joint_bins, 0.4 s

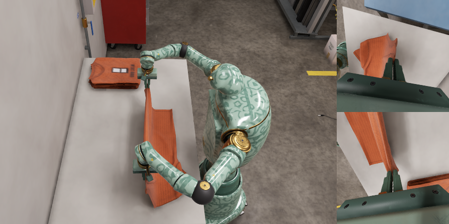R joints 87 59 -66 105 -140 133 -93, 470 -320 241, 0 0 -100, 100 -1 0, 4. L joints 114 56 -101 104 135 -110 -9, 477 297 241, -2 0 -100, 100 -1 -2, 5. Torso joints 319. Base. Camera 473 1066 1563, -7 -66 -75, -100 4 5

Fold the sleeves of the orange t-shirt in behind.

138 129 129 130 127 138 123 0 137 130 130 130 137 119 134 15 116 128 128 128
